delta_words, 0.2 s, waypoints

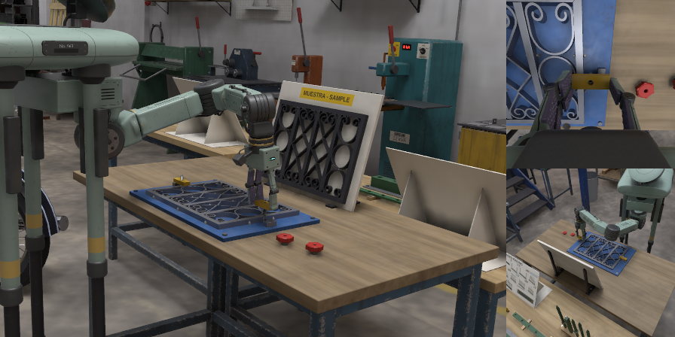R 48 442 1615, 10 99 7, 60 0 -80, 61. Base. Camera 1359, 1 22 98, 100 -4 0

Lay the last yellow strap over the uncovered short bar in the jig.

R down 4 tipaway 0 close 10 B500500500
